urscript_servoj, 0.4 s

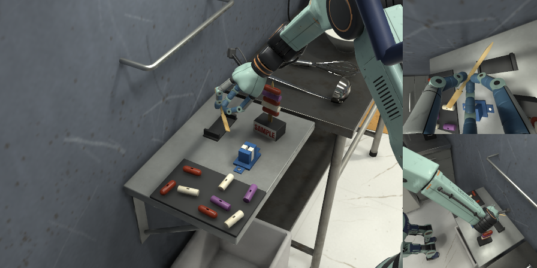R joints 30 38 90 61 46 54, 587 -184 928, 50 37 -78, -44 -67 -60, 5, tips 0 -14 147, 7 5 146, -7 5 147. Torso joints 263. Base. Camera -53 632 1718, 50 -57 -65, -77 -64 -4
servoj([0.5218, 0.6616, 1.5672, 1.0660, 0.7950, 0.9339])
rq_move(246)
set_thumb([0.000, -0.014, 0.147])
set_index([0.007, 0.005, 0.146])
set_middle([-0.007, 0.005, 0.147])
set_torso([0.263])
set_base([0.000, 0.000, 0.0000])

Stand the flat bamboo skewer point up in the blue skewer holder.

servoj([0.5873, 0.6079, 1.8316, 1.6268, 0.9100, 0.0903])
rq_move(255)
set_thumb([0.000, -0.011, 0.146])
set_index([0.005, 0.003, 0.145])
set_middle([-0.004, 0.002, 0.145])
